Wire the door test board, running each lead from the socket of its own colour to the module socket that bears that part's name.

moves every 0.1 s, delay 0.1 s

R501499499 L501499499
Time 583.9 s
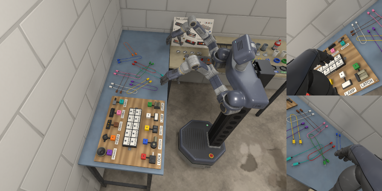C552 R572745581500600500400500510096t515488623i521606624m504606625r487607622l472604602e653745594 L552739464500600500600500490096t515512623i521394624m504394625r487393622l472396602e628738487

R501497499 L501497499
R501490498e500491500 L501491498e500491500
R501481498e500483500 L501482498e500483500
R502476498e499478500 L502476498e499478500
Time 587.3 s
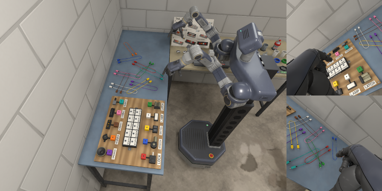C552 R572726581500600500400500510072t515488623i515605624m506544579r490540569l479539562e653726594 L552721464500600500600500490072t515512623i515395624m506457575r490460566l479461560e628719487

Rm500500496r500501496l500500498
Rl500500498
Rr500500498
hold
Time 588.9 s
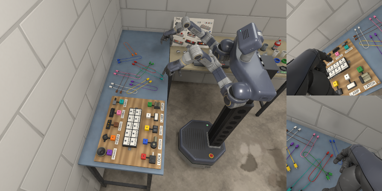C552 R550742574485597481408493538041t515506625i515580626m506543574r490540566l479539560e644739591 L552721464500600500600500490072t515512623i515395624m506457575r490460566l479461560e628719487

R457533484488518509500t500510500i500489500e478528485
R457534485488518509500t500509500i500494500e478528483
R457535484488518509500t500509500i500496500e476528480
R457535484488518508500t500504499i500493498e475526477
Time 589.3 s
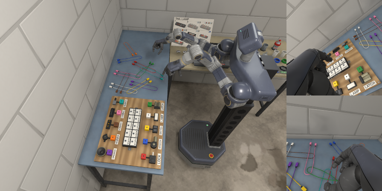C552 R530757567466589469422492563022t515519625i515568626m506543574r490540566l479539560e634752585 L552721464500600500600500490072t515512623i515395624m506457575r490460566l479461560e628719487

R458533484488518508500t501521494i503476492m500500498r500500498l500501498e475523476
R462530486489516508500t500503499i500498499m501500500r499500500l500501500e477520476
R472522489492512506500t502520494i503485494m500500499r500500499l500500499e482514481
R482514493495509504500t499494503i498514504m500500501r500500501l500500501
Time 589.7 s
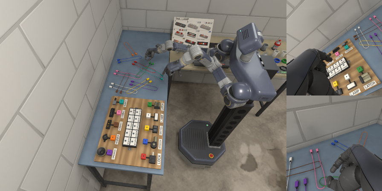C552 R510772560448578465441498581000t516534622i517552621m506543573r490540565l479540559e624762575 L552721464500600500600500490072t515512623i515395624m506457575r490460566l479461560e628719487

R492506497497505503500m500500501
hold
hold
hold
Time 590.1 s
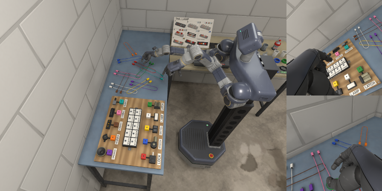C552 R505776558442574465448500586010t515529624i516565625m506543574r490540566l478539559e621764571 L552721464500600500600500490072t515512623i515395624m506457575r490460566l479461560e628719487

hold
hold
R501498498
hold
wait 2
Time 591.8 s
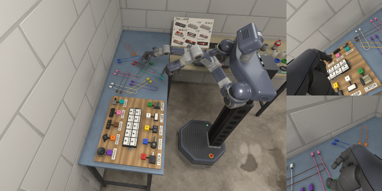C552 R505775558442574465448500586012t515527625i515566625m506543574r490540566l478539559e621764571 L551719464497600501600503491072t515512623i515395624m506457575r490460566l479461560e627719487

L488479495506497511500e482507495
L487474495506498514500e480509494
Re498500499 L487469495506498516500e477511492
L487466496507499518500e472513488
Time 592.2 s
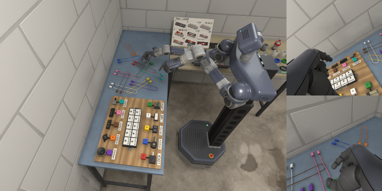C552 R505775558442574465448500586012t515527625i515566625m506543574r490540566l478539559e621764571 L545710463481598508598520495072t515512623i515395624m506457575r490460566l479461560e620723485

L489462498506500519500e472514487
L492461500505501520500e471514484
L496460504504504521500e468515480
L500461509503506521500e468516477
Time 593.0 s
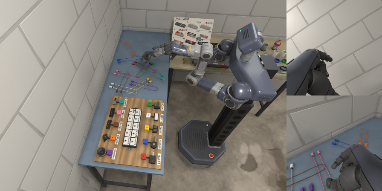C552 R505775558442574465448500586012t515527625i515566625m506543574r490540566l478539559e621764571 L539677470432570524569571489072t515512623i515395624m506457575r490460566l479461560e593735468

L516506537491517510500e475518462
L518521538489519506500e478518459
L518535538486520502500e481518457
L516547535482520500500e484516456
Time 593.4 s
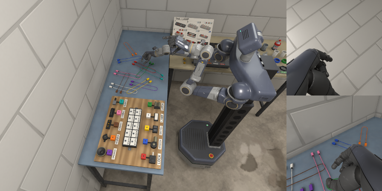C552 R505775558442574465448500586012t515527625i515566625m506543574r490540566l478539559e621764571 L545680487429563532552577464072t515512623i515395624m506457575r490460566l479461560e582743451

L513557531478520498500e487515456
L510565526475521498500e490513456
L505570520472523500500e493511456
L499571513471524502500e496509457
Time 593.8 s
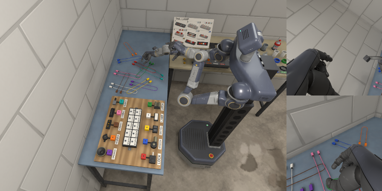C552 R505775558442574465448500586012t515527625i515566625m506543574r490540566l478539559e621764571 L551705502439574529536558427072t515512623i515395624m506457575r490460566l479461560e576749432

L495567507473524504500e498507461
L492559502478523505500e500505467
L490549499483521505500e501504472
L489541497487518505500e502503477
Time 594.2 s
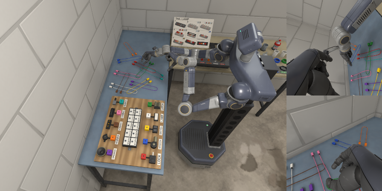C552 R505775558442574465448500586012t515527625i515566625m506543574r490540566l478539559e621765571 L549735506444581518504524403072t515512623i515395624m506457575r490460566l479461560e575752415

L489535495490515505500e502502480
L490530494492513504500e502502483
L491526494494511503500e502501485
L493522494496509502500e502500487
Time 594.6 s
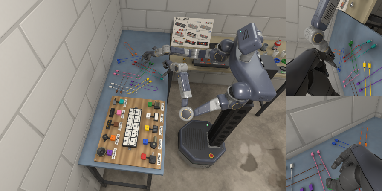C552 R505775558442574465448500586012t515527625i515566625m506543574r490540566l478539559e621765571 L544752504442580518479506402072t515512623i515395624m506457575r490460566l479461560e576752406

L494518494497507502500e502501490
L495514495498505502500e502502493
L497509496499503501500e502502494
L499504497e501500497
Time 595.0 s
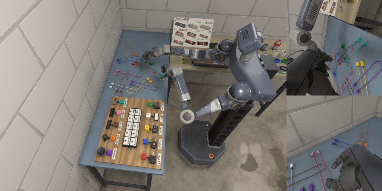C552 R505775558442574465448500586012t515527625i515566625m506543574r490540566l478539559e621765571 L541760502442579520468501405072t515512623i515395624m506457575r490460566l479461560e577753401

L500501498500501500500
L501500499
hold
hold
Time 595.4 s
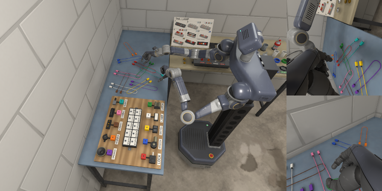C552 R505775558442574465448500586012t515527625i515566625m506543574r490540566l478539559e621764571 L540762502442579521466500406072t515512623i515395624m506457575r490460566l479461560e577753400

hold
hold
L502499498
L503498498
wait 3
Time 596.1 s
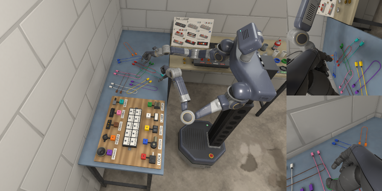C552 R505775558442574465448500586012t515527625i515566625m506543574r490540566l478539559e621764571 L541762502442579521466500406072t515512623i515395624m506457575r490460566l479461560e577753400

hold
B501500500
B506498498
B513496495
B520494491
B527492489
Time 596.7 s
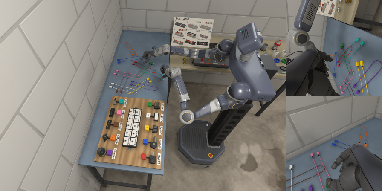C552 R504775560442574466449500586012t515527625i515566625m506543574r490540566l478539559e619764572 L539761503442578522466500406072t515512623i515395624m506457575r490460566l479461560e574753402

R499501500 B534490486
L500500500 B540488484
B544487482
B547486481
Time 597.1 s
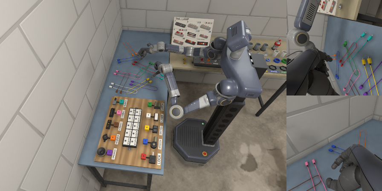C552 R493775573441574468453500588012t515527625i515566625m506543574r490540566l478539559e609764580 L526762515443579524462500408072t515512623i515395624m506457575r490460566l479461560e558753412

B550485480
B551485479
B552485479
B551485479
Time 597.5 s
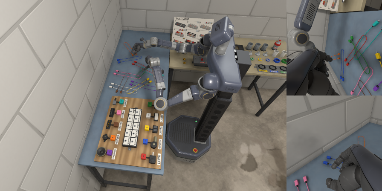C552 R479775593439574472458500591012t515527625i515566625m506543574r490540566l478539559e596764592 L508762532445579527456500410072t515512623i515395624m506457575r490460566l479461560e533753428

B549485480
B546486481
B542487483
B538489485
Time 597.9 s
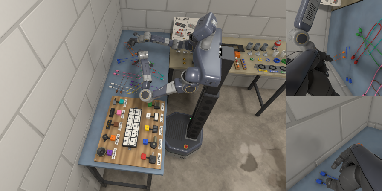C552 R466775614437574476464500593012t515527625i515566625m506543574r490540566l478539559e583764606 L492762552447579531450500413072t515512623i515395624m506457575r490460566l479461560e510753446

B532491487
B525493490
B518495493
B511497495
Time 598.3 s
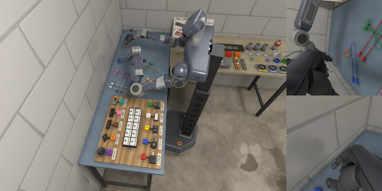C552 R458776628436574478468500595012t515528625i515566625m506543574r490540566l478539559e575765615 L481762565448579533447500415072t515512623i515395624m506457575r490460566l479461560e496753458

hold
hold
R502498498
hold
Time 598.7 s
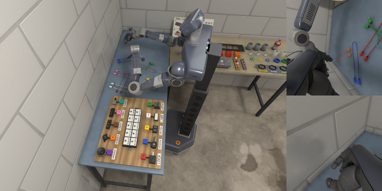C552 R457775630436574479469500595012t515527625i515566625m506543574r490540566l478539559e574765617 L480762567448579533446500416072t515512623i515395624m506457575r490460566l479461560e493753460

hold
hold
hold
hold
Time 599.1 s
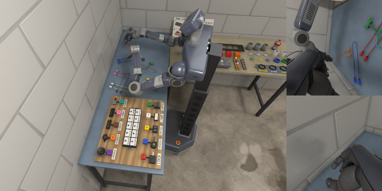C552 R457775630436574479469500595012t515527625i515566625m506543574r490540566l478539559e573764617 L480762567448579533446500416072t515512623i515395624m506457575r490460566l479461560e493753460

hold
hold
hold
hold
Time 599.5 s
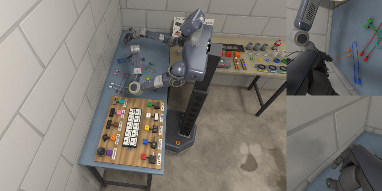C552 R457775630436574479469500595012t515527625i515566625m506543574r490540566l478539559e573764617 L480762567448579533446500416072t515512623i515395624m506457575r490460566l479461560e493753460

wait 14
R500500498
R499505497
R497511496
R493521493
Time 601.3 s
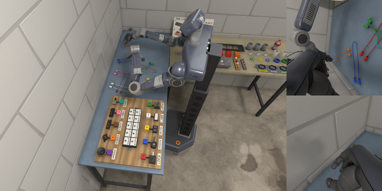C552 R457776630436574479469500595012t515528625i515566625m506543574r490540566l478539559e573765616 L480762567448579533446500416072t515512623i515395624m506457575r490460566l479461560e493753460

R490529490500501500500
R489534489e492509489
R488535489e492508490
R488536489e490508488
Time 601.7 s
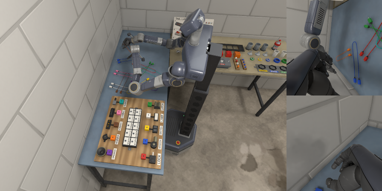C552 R453789627436574479469500595012t515528625i515566625m506543574r490540566l478539559e571769612 L480762567448579533446500416072t515512623i515395624m506457575r490460566l479461560e493753460

R489536489500501500500e489508487
R489534489e488506487
R489533490e487505487
R490529492501501500500e487503489
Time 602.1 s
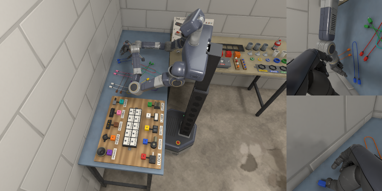C552 R447805622436574480470500595012t515528625i515566625m506543574r490540566l478539559e567773607 L480762567448579533446500416072t515512623i515395624m506457575r490460566l479461560e493753460

R492525493
R494519495
R495514497
R497510498
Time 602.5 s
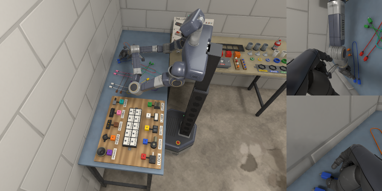C552 R443817620436574481471500596012t515528625i515566625m506543574r490540566l478539559e562774602 L480762567448579533446500416072t515512623i515395624m506457575r490460566l479461560e493753460

R498506498
hold
hold
R501499500
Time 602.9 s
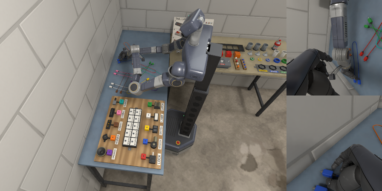C552 R441820619436574481471500596012t515528625i515566625m506543574r490540566l478539559e561774601 L480762567448579533446500416072t515512623i515395624m506457575r490460566l479461560e493753460

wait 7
Rt500506500i500497500
Ri500496500
Rt500506500i500496500
Rt500506500i500496500
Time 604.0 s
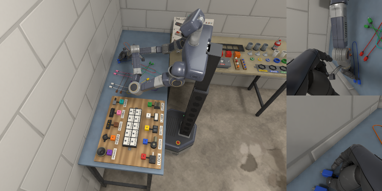C552 R441820619436574481471500596007t515531625i515564625m506543574r490540566l478539559e561774601 L480762567448579533446500416072t515512623i515395624m506457575r490460566l479461560e493753460

Rt500505500i500496500
Rt500506499i500495500
Rt501505498i501496499
Rt501512496i502489496m500500497r500500498l501500498
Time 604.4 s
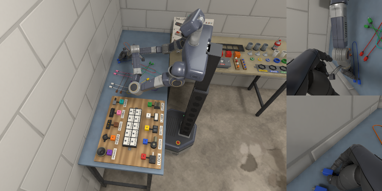C552 R441820619436574481471499596002t515535625i515561626m506543574r490540566l478539559e561774601 L480762567448579533446500416072t515512623i515395624m506457575r490460566l479461560e493753460

Rt502518493i503482493r500500497
Rt502518493i503482493m500500497l501500497
Rt502519493i503482493m500500497r500500497
Rm500500497r500500497l501500498
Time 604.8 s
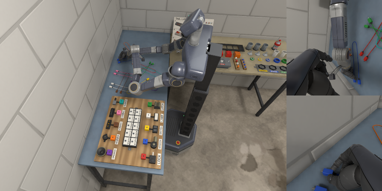C552 R441820619436574481471500596000t515537624i516560625m507544572r490540564l479540557e561774601 L480762567448579533446500416072t515512623i515395624m506457575r490460566l479461560e493753460

Rm500500497l500500498
Rm500500497r500500497l500500498
hold
Rm500500497r500501497l500501498
hold
Rm500500497r500501498l500501498
hold
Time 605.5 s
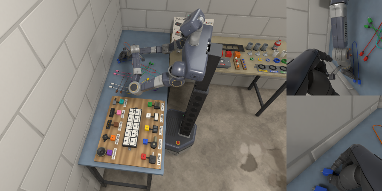C552 R441820619436574481471500596000t515537624i516560625m507544565r490541558l478541553e561774601 L480762567448579533446500416072t515512623i515395624m506457575r490460566l479461560e493753460

R501497499m500501498r500501498l500501498 Lt500495502i500511502
R501491499 Lt500488502i500517502
R502482499500499501500 Lt500489501i500516501
R503470498499497501500r499502499 Lt500488500i500511500
R505459495498494503500e509492515 Lt500491500i500511500
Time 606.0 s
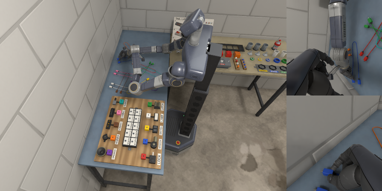C552 R441818619436574481470499596001t515537624i516560625m507545563r490542556l478542551e561774602 L480762567448579533446500416057t515505625i515408626m506457575r490460566l479461560e493753460

R509450492498490505500e516491520 Lt500489500i500512500
R512445490498486507500e521490522 Lt500488500i500512500
R514442489497483509500e521486523 Lt500490500i500510500
R514440488497481509500e520481524 Lt500490500i500505500
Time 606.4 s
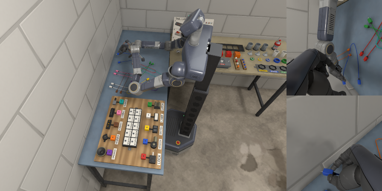C552 R445796616434569469457500590001t515537624i516560625m507545563r490543556l478542551e569771610 L480762567448579533446500416035t515490625i515423626m506457575r490460566l479461560e493753460

R514440487497481509500e517477524 Lt500491500i500503500
R513439486497481510500e514476522 Lt500494499i501509498m500500499
R513439487497481510500e510476518 Lt500500499i500501500
R512439487497482509500e505479513 Lt500494499i500506499
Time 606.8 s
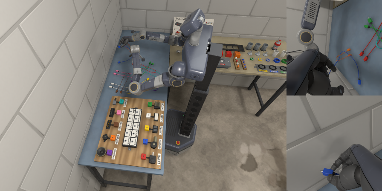C552 R451769610437558448434495575001t515537624i516560625m507545563r490543556l478542551e577762620 L480762567448579533446500416021t515479625i515430625m506457574r490460566l479461560e493753460

R511438486497483509500e498483509 L500500501t502475493i503521493m500500498r500500498l500499498
R510439486497484509500e493486506 L500500506500499500500t500498500i500498500m500500501r500499500l500499500
R508439486497486509500e489485504 L499500515500497500500m500500501r500500501
R506439486497487509500e485483503 L498500524500496500500r500500501l500500501
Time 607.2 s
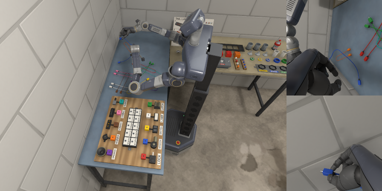C552 R456742604446547431418488556001t515537624i516560625m507545563r490543556l478542551e577754625 L479762569448579533447500415000t516464621i518445622m506457573r490460565l479461559e493753462

R506439486498488509500e482482502 L498502533500495500500i499494501
R506439486498488509500e480482500 L497502538501494501500
R506439486498488509500e477478499 L497501538501494501500
R506439485498488508500e478476498 L498500534500495501500
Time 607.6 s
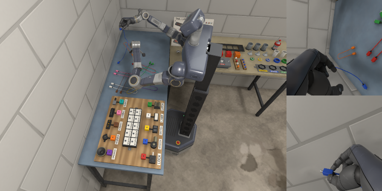C552 R458714598454538420411478540001t515537624i516560625m507545563r490543556l478542551e571745626 L478763583446579529453500412018t515477624i516430625m506457574r490460566l479461560e493749474

R506442485498489508500e478475497 L499500524500496501500
R506448486498490507500 L499500514
R504462489499493505500
R502476493499496504500 L500499499501500500500
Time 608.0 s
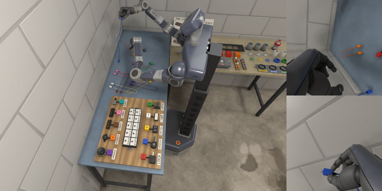C552 R461689592465531412409468525001t515537624i516560625m507545563r490543556l478542551e562734625 L477763595444579525459499409019t515477624i516430625m506457574r490460566l479461560e495745485

R502489496499498502500
hold
hold
hold
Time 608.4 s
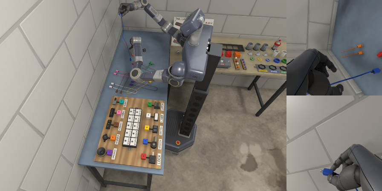C552 R462683591467529410409465522001t515537624i516560625m507545563r490543556l478542551e559732624 L476763595444579526459500409019t515477624i516430625m506457574r490460566l479461560e495745485

hold
hold
hold
R501500497
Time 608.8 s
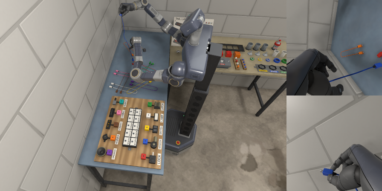C552 R462683591467529410409465522001t515537624i516560625m507545563r490543556l478542551e559732624 L476763595444579526459500409019t515477624i516430625m506457574r490460566l479461560e495745485

hold
hold
L501499499
hold
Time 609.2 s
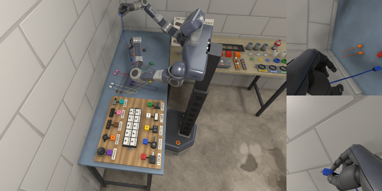C552 R462683590467529410409465522001t515537624i516560625m507545563r490543556l478542551e559732624 L476763595444579526459500409019t515477624i516430625m506457574r490460566l479461560e495745485

hold
hold
hold
hold
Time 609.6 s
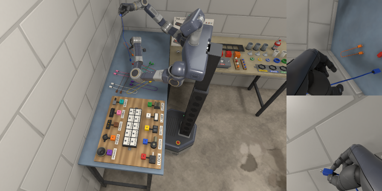C552 R462683590467529410409465522001t515537624i516560625m507545563r490543556l478542551e559732624 L476763595444579526459500409019t515477624i516430625m506457574r490460566l479461560e495745485

hold
hold
hold
hold
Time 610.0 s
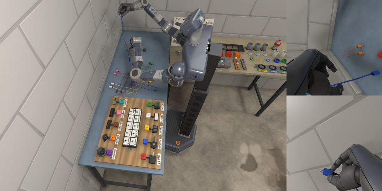C552 R462683590467529410409465522001t515537624i516560625m507545563r490543556l478542551e559732624 L476763595444579526459500409019t515477624i516430625m506457574r490460566l479461560e495745485

hold
hold
hold
hold
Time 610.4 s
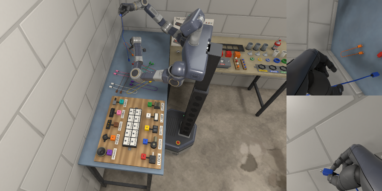C552 R462683590467529410409465522001t515537624i516560625m507545563r490543556l478542551e559732624 L476763595444579526459500409019t515477624i516430625m506457574r490460566l479461560e495745485

hold
hold
hold
hold
